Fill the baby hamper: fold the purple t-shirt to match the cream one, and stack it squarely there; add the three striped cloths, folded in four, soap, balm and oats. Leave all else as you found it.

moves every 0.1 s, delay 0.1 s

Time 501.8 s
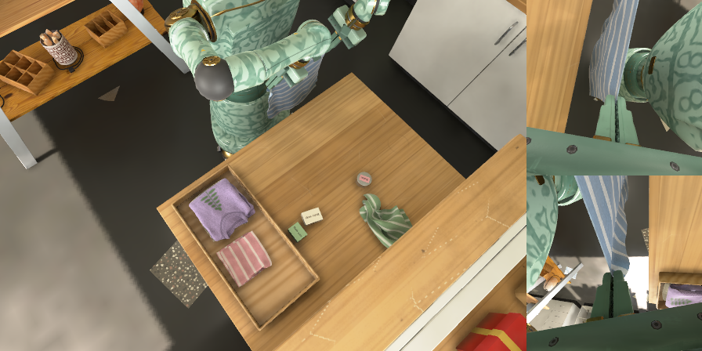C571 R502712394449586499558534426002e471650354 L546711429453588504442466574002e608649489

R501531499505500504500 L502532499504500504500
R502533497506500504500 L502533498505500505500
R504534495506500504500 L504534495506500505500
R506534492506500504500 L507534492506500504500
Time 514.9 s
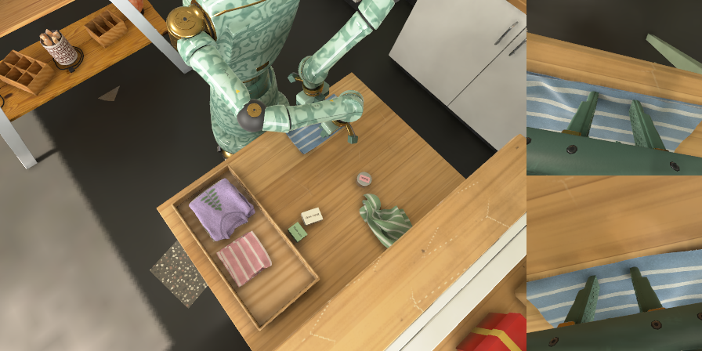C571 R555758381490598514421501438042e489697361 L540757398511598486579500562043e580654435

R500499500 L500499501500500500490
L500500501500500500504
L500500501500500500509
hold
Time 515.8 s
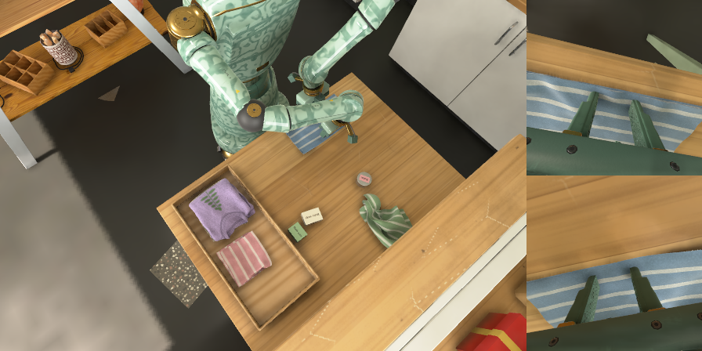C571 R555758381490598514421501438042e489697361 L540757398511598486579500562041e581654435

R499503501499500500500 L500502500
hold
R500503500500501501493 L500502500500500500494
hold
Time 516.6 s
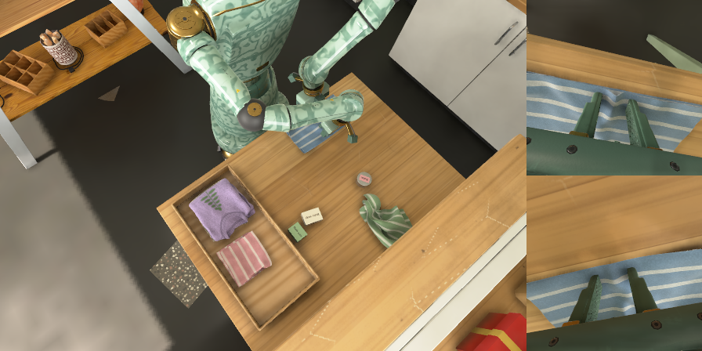C571 R555758381489598513421500439035e490697361 L540757398511598486579500561033e581655435

R500503500500500500493 L500502501501500500495
hold
hold
R499502500500500500497
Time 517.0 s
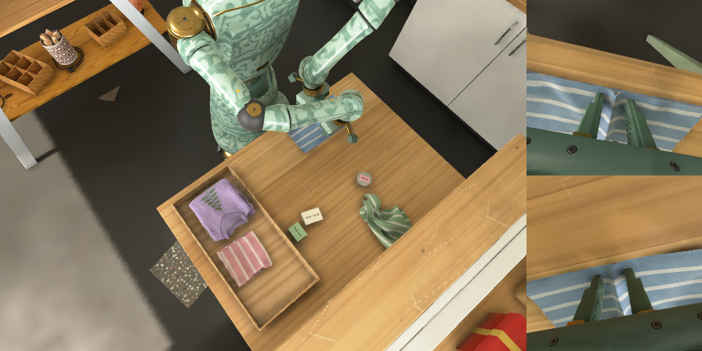C571 R555758381489599513421500439029e490697361 L540757398510599487579500561029e581655435

R499502500500500500492 L501503500500500500493
hold
R500503501 L501502501500499499497
hold
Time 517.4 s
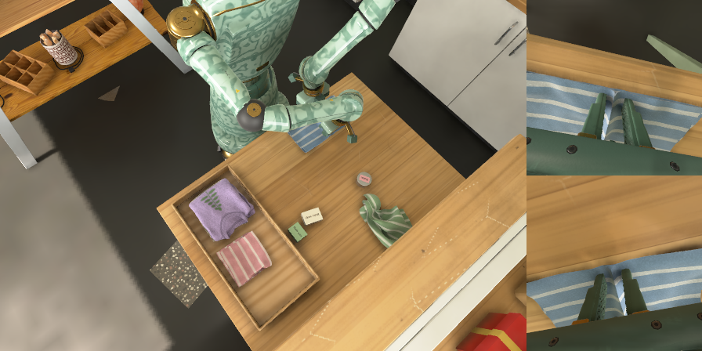C571 R555758381489599513421500439022e490697361 L540757398511599486579500562020e581655435

R500503500500499500492 L500502501500500500494
hold
R500502500500500500493 L500503500500500500493
R500502500500500500493 L500503500501500500493
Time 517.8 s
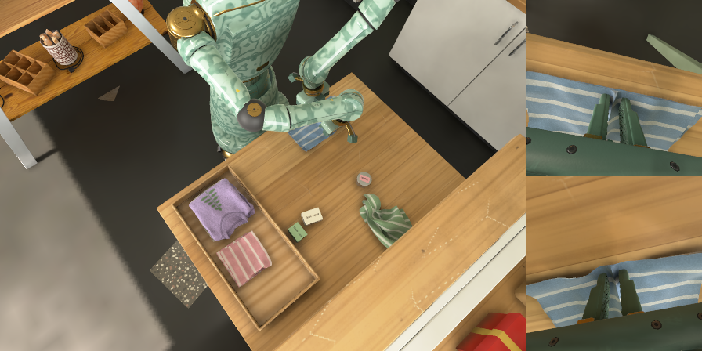C571 R555758381489599513421500438006e490697361 L540757398511598486579500562006e581655435

R500503500500500500495 L500502500501500500495
L500502500500500500500
hold
hold
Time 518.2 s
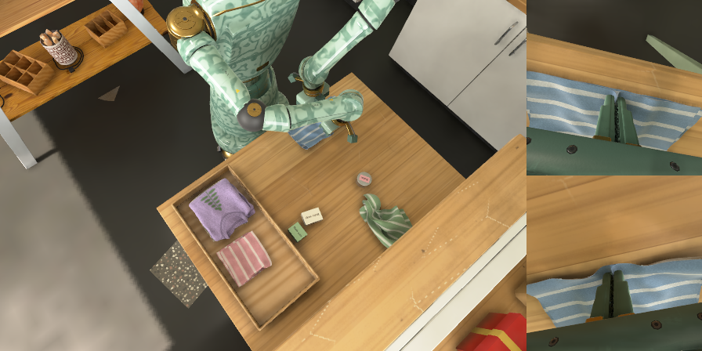C571 R555758381490599513421500438002e490697361 L540757398511599487579500562002e581655435

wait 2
R499499500500499500500 L500499501500499500500
R499495500500497501500 L500495501500498500500
R500490500501497501500 L500490500500497500500
R500486501501497500500 L499485500500497500500
R500483501 L499483500
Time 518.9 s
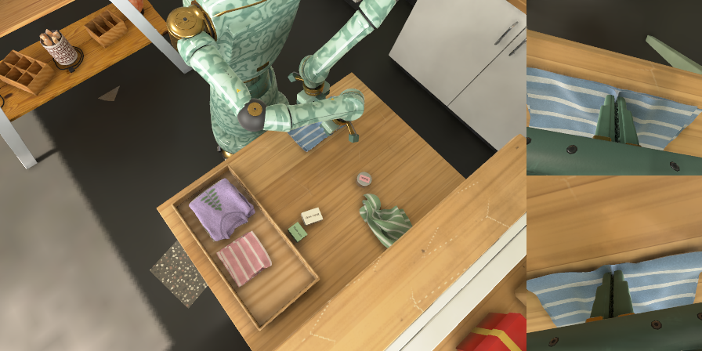C571 R555756380488598513423499436002e490695361 L541755398511599487577500564002e581653435

R500481500 L500482500500499500500
R500479499 L500479499
R500476498 L500476499
R501474498 L501474498
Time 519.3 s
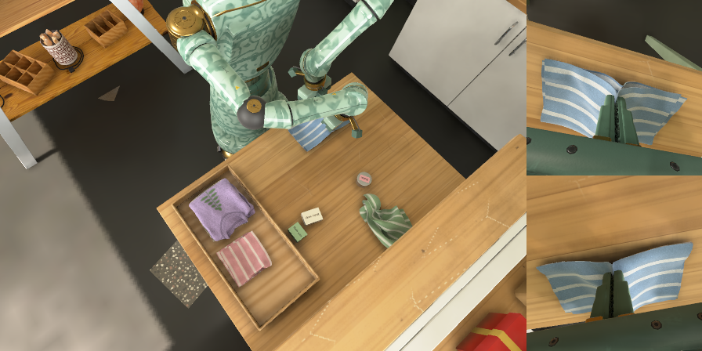C571 R555748380489598514424500435002e490690360 L541747397511599487576500565002e581648438

R501473498 L501473497
R501472498 L501472497
R501471497 L501472497
R501470496 L500470496
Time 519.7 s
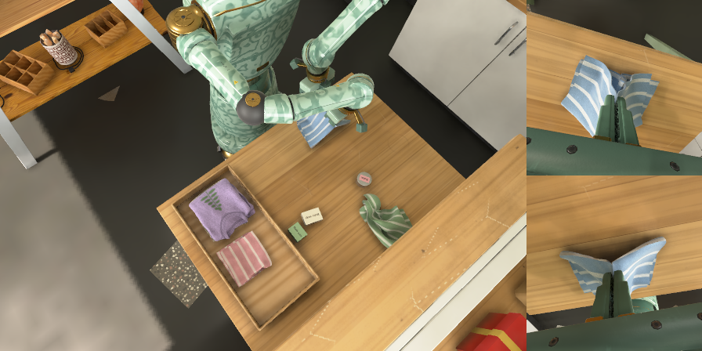C571 R556737379489598514424500435002e490683359 L541735396511599487576500565002e582642443

R501468495 L501468494
R500467493 L501466492
R500467492 L500467492
R500472493 L500472493
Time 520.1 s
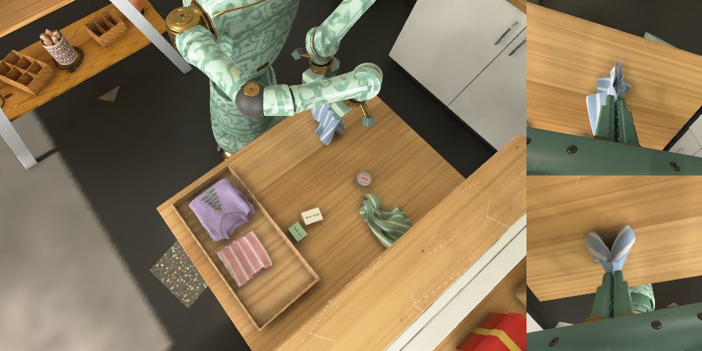C571 R556722376489598514424500435002e490671360 L542720393511599487576500565002e581634449

R500478495 L500478494
R500487497 L500488497
hold
hold
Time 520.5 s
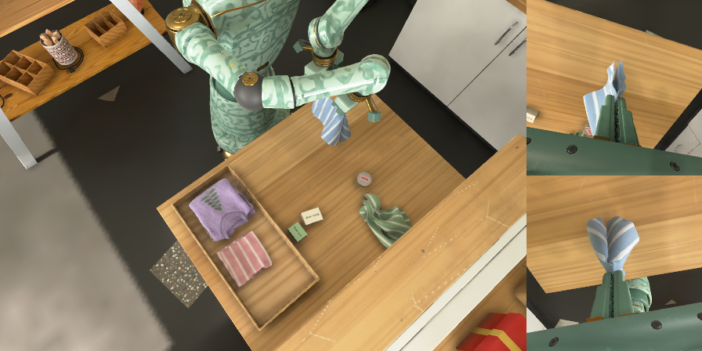C571 R556714374489598514424500435002e491667360 L542713391511599487576500565002e580632450

hold
hold
hold
hold
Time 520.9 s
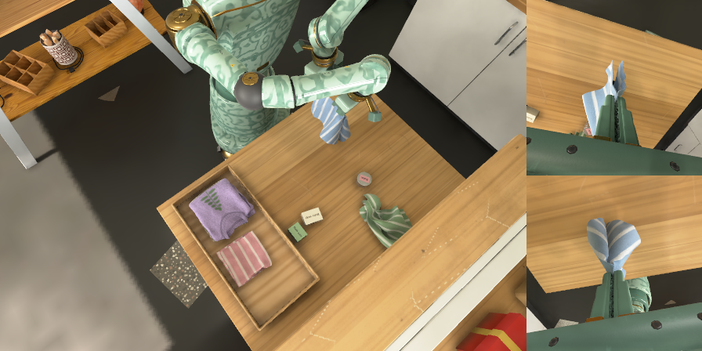C571 R556714374488598514424500435002e491667360 L542713391511599487576500565002e580632450

hold
hold
hold
hold
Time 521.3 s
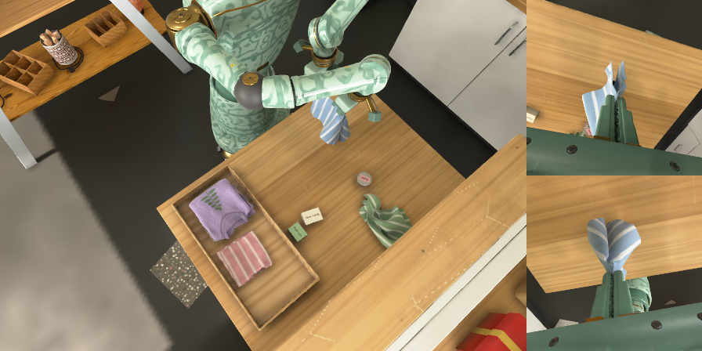C571 R556714374488598514424500435002e491667360 L542713391511599487576500565002e580632450

hold
hold
B500499500
B502494501
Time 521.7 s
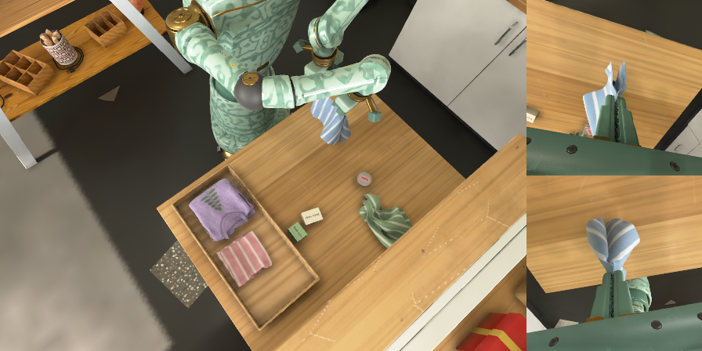C571 R556714374488598514424500435002e491667360 L542713391511599487576500565002e580632450

B504487503
B507478504
B510470505
B512463507
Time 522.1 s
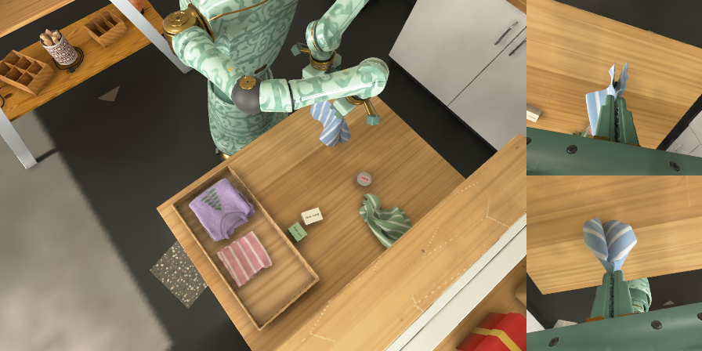C571 R553714369488598514425500434002e487667353 L538713386511599487576500566002e575632443

B514456509
B517450510
B519445511
B519442511
